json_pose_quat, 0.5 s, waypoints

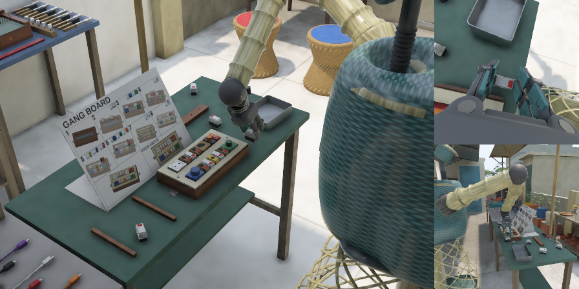R 514 -234 882, -7 -52 -85, -99 14 0, 40. Base. Camera -110 1146 1905, 39 -71 -59, -88 -47 -2
{"arm": {"position": [0.514, -0.234, 0.882], "rotation": [0.206, 0.630, -0.726, 0.181], "gripper": 0.040}, "base": [0.000, 0.000, 0.000]}

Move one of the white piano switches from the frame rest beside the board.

{"arm": {"position": [0.511, -0.238, 0.850], "rotation": [0.206, 0.626, -0.730, 0.180], "gripper": 0.031}}
